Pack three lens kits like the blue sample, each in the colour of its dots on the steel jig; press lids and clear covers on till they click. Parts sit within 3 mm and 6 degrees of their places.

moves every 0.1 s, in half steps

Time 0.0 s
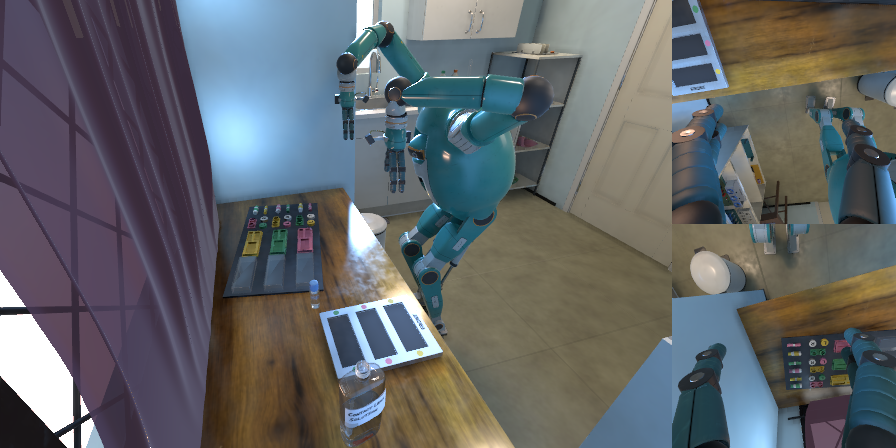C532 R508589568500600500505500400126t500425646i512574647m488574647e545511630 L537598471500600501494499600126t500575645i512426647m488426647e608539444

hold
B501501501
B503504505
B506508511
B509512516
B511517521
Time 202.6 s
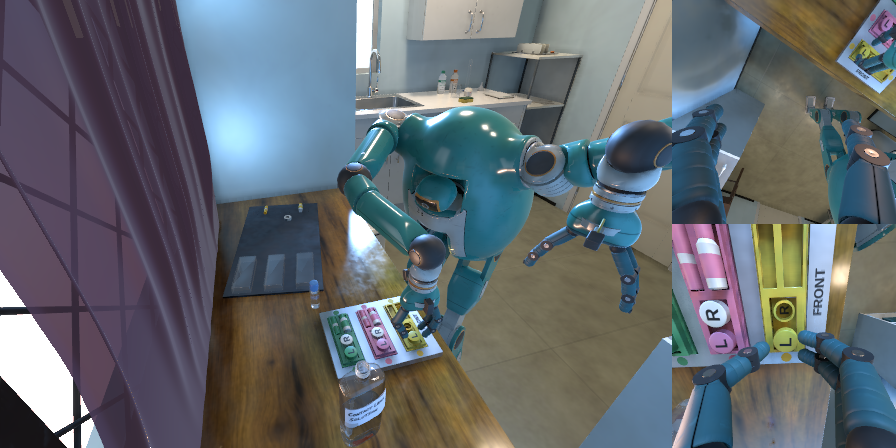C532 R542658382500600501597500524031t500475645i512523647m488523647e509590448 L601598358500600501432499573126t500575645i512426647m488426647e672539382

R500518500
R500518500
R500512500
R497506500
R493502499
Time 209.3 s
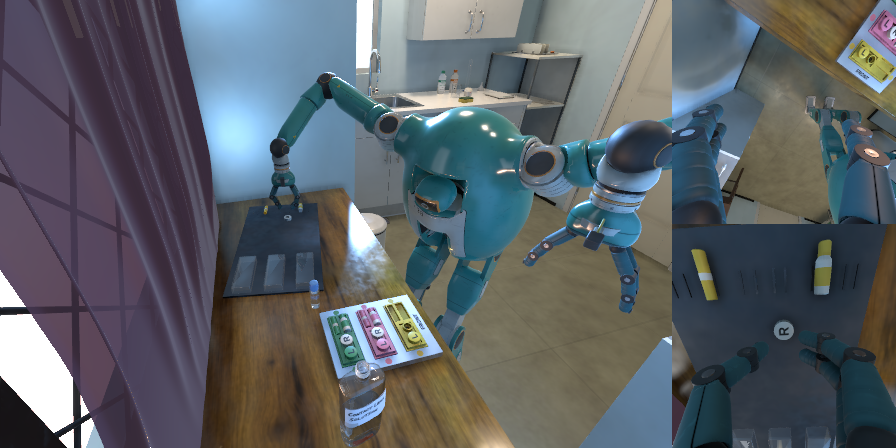C532 R445654537500600500600500507033t500474645i512524646m488524646e490550575 L601598358500600501432499573126t500575645i512426647m488426647e672539382

R500508500
hold
hold
hold
R500512500
R500522500
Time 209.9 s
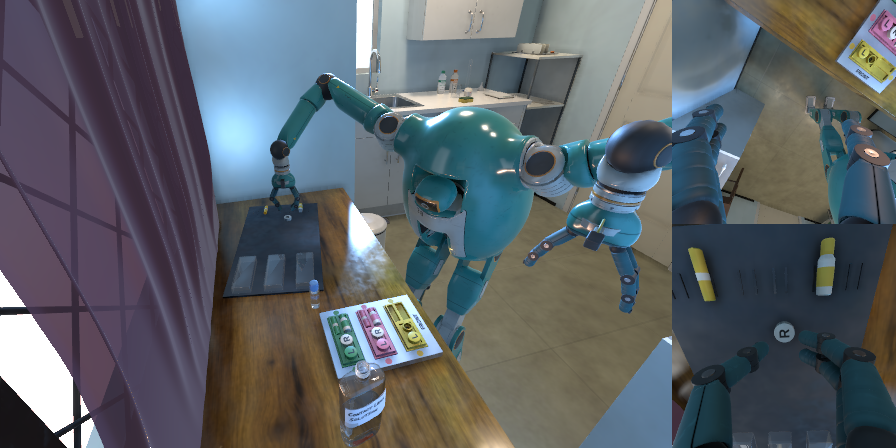C532 R445656537500600501600500507033t500474645i512524646m488524646e489551575 L601598358500600501432499573126t500575645i512426647m488426647e672539382

R500532500
R500536500
R500534500
R500530500
R500522500
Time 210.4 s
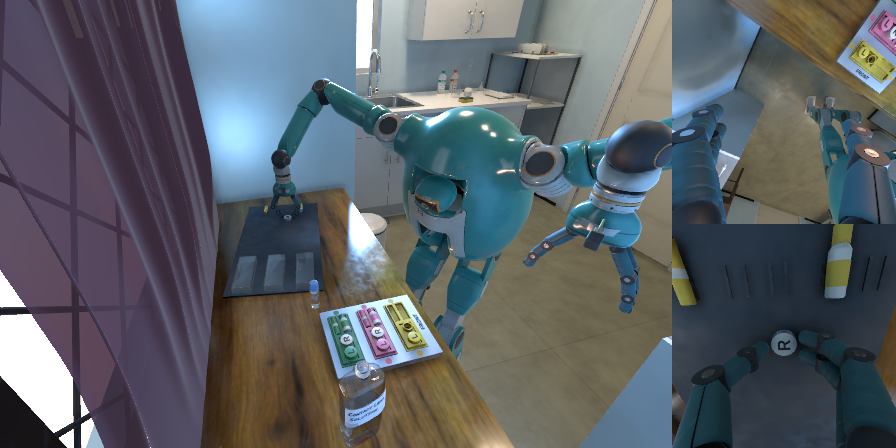C532 R445665537500600501600500507033t500474645i512524646m488524646e486555573 L601598358500600501432499573126t500575645i512426647m488426647e672539382

R500512500t500504500i500497500m500496500
R500504500t500505500i500496500
hold
R500504500t500505500i500496500m500495500
Rt500505500i500496500
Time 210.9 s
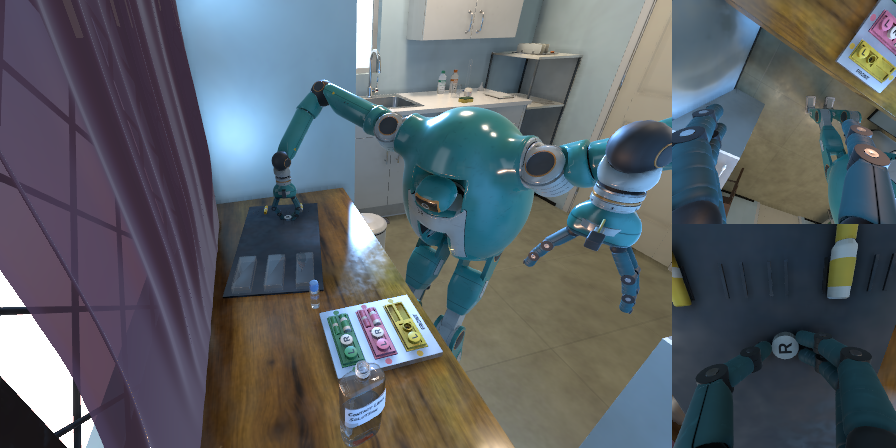C532 R445666537500600501600500507027t500478646i512521646m488524647e485556573 L601598358500600501432499573126t500575645i512426647m488426647e672539382

Rt500503500i500501500
Rt500500499m500494499
Rm500494500
hold
hold
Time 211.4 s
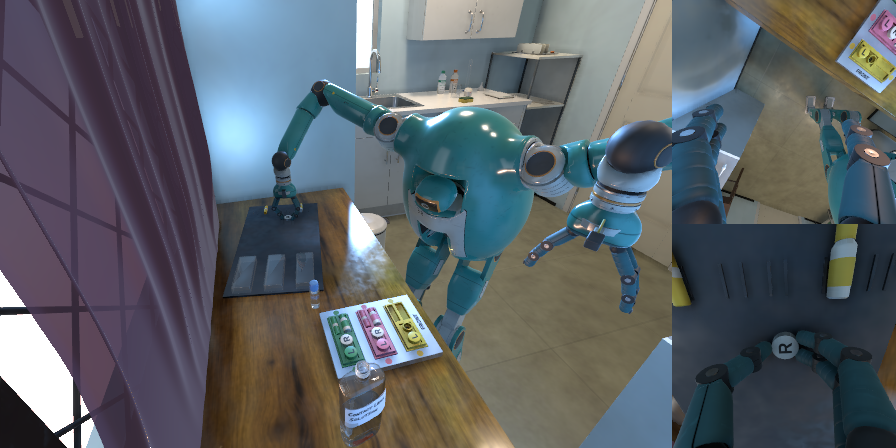C532 R445666537500600501600500507026t500478645i512521646m488520647e485556573 L601598358500600501432499573126t500575645i512426647m488426647e672539382

Rt500503499i500498499m500499499
Rt500507498i500496499m500496498
Rt500510497i500493499m500493498
Rm500492498
R500500500
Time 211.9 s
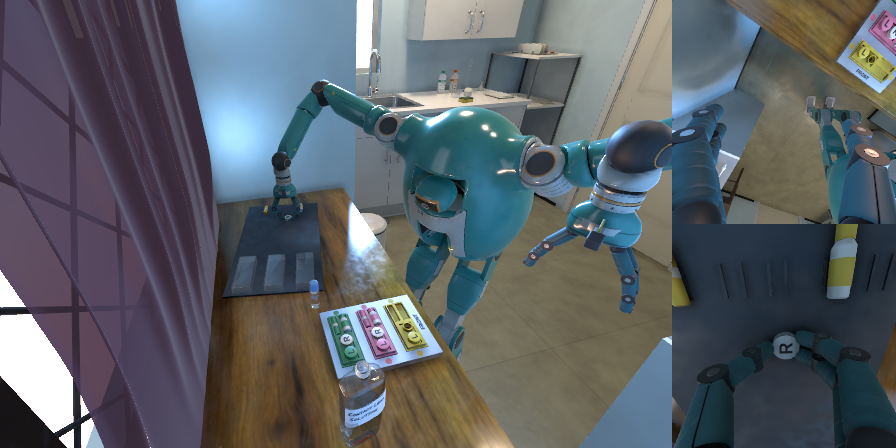C532 R445666537500600501600500507022t500480645i512520646m488519646e485556573 L601598358500600501432499573126t500575645i512426647m488426647e672539382

R500480500i500493498m500492498
R500458497
R510448482m500493498
R525454463497500500500e518488513
R544464435496498499500e507496507
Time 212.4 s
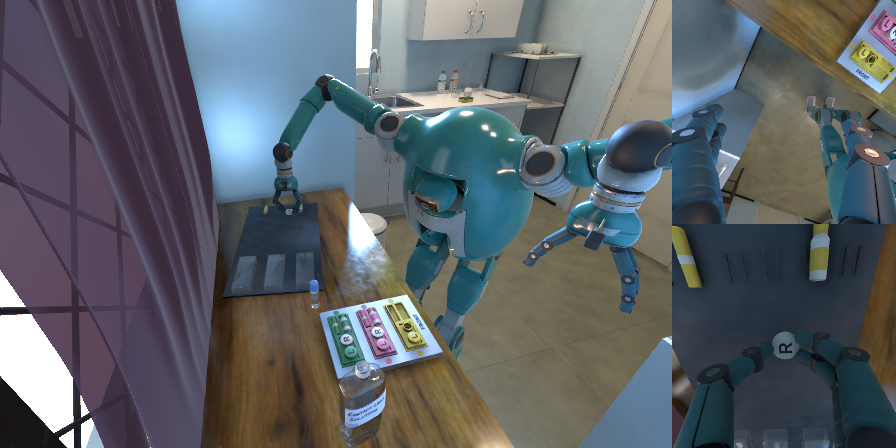C532 R449656531499600499600501507022t500480645i512520646m488519646e489552575 L601598358500600501432499573126t500575645i512426647m488426647e672539382

R558472410496496499500
R568482400496496499500
R570486394493496499500
R570488394493496499500
R569490395494496498500
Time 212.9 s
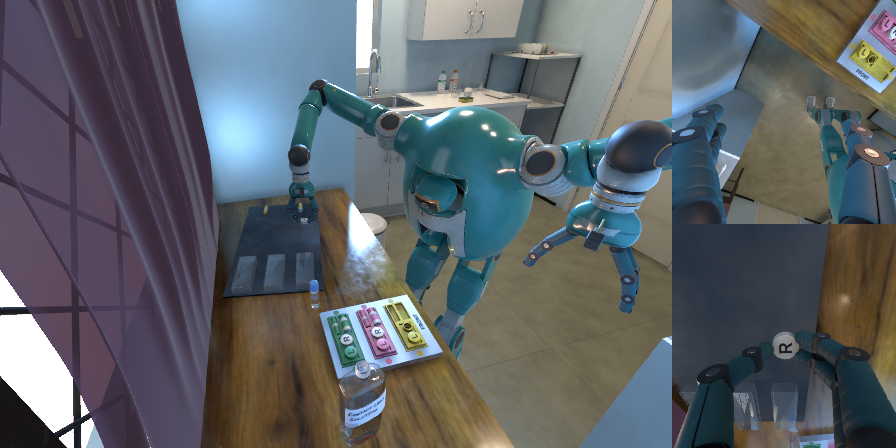C532 R467651502499600494599501511022t500480645i512520646m488519646e484555571 L601598358500600501432499573126t500575645i512426647m488426647e672539382

R569492395494498498500
R570494394493498499500
R570496394493496499500e444546424
R572498395494496498500
R570498394494496498500
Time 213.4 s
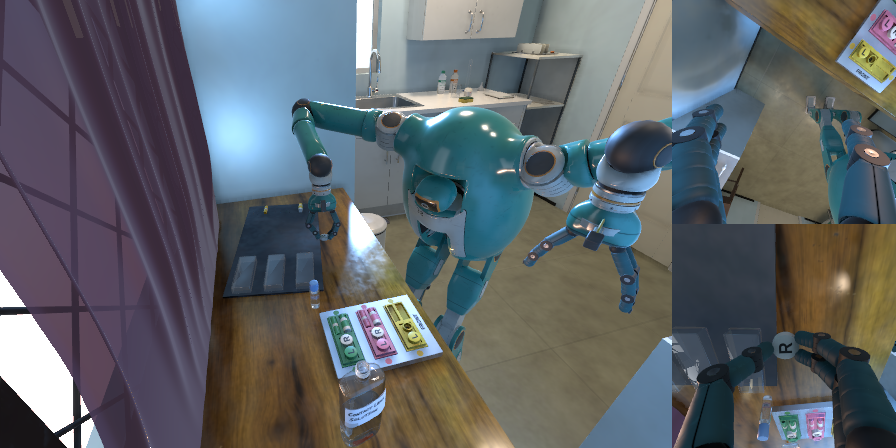C532 R486650473501599489599501514022t500480645i512520646m488519646e469568552 L601598358500600501432499573126t500575645i512426647m488426647e672539382

R569498395493496499500
R569498395493496499500e473544380
R570500394493496499500e483540375
R570502394493496499500e495538373
R572504395494498498500e508536371
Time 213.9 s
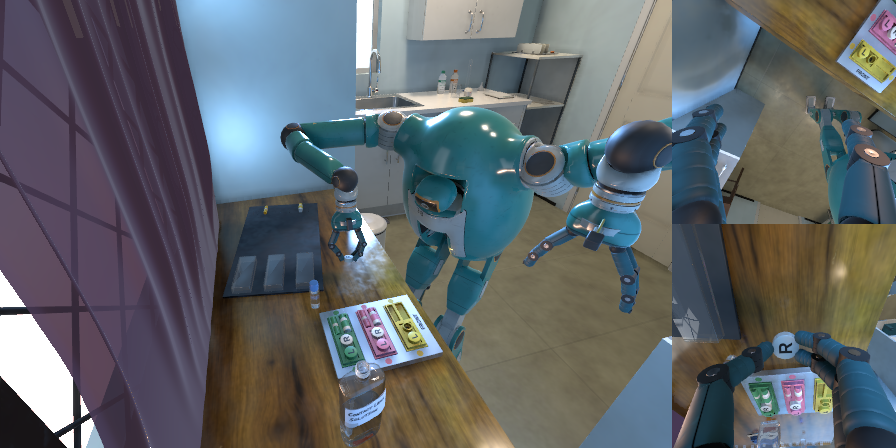C532 R505650443502598483598501518022t500480645i512520646m488519646e462581518 L601598358500600500432499573126t500575645i512426647m488426647e672539382

R570502397494498498500e519532376
R569504395493496499500e531530381
R570504394493496499500e540524386
R572508395494496498500e549520391
R570512394493496499500e555520399
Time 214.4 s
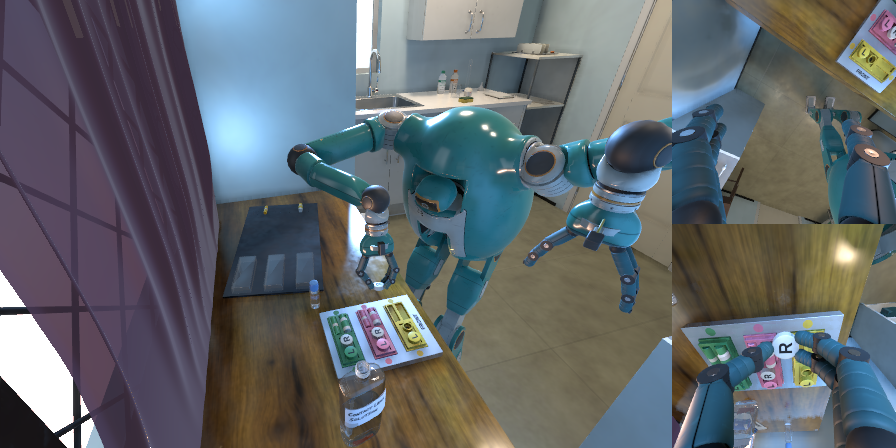C532 R525651413504598478598500521022t500480645i512520646m488519646e471588485 L601598358500600500432499573126t500575645i512426647m488426647e672539382

R567514397493496499500e561520407
R562518408493496499500e560520420
R552522420493496499500e556518437
R532524448
R513520477
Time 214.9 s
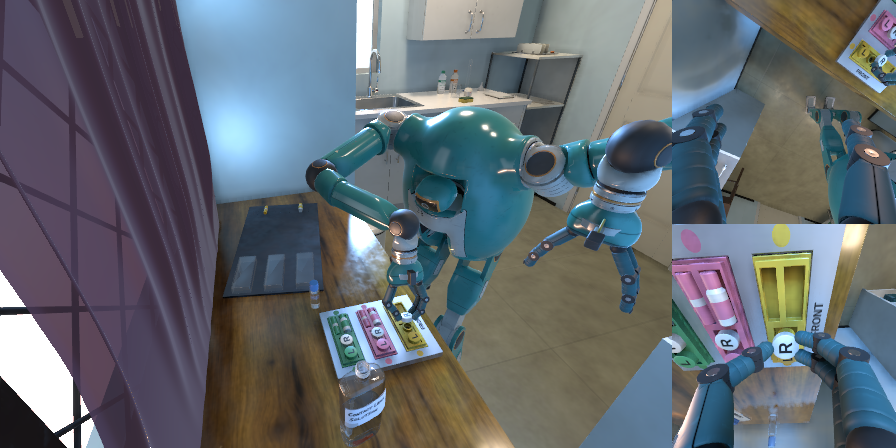C532 R539657393506597475597500523022t500480645i512520646m488519646e487593465 L601598357500600501432499573126t500575645i512426647m488426647e672538382

R504516493
R501508499
hold
hold
hold
R499508499500496500500i500492497
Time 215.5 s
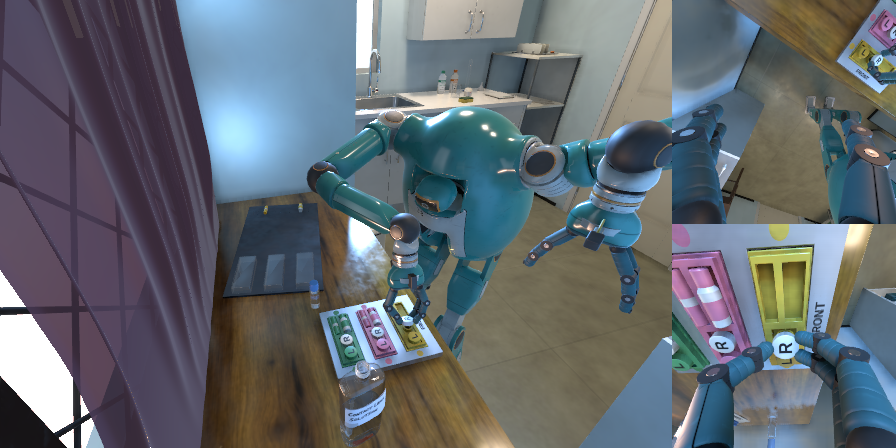C532 R539658392506596474597500523022t500480645i512520646m488519646e487594465 L601598358500600501432499573126t500575645i512426647m488426647e672539382

R500514497501494499500
R502510494501496499500
R502504491503498500500
R502502491514500505500
R502500491527500508500
